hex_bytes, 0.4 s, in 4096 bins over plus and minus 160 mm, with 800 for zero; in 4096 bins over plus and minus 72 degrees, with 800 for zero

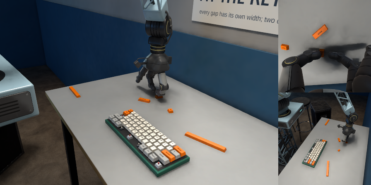R 76 414 896, 0 100 -1, -39 1 92, 19, tips 0 -23 158, 30 125 157, 0 20 160, -30 124 157. Camera 437, 0 42 91, 100 -1 0

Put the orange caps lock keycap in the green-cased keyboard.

7817948017ED7FB800DEF800800800800800800800800800800800800
